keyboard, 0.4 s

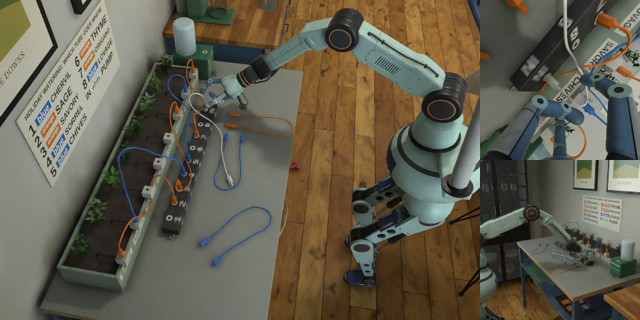R -114 1179 1258, -81 57 -13, -55 -82 -13, 61, tips 0 26 108, 38 22 146, -39 22 146. Base. Camera 2072, 0 77 64, 100 -1 0

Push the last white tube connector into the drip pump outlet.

> d26 r16 s31 k7 e8 l10 thumb 0 0 1
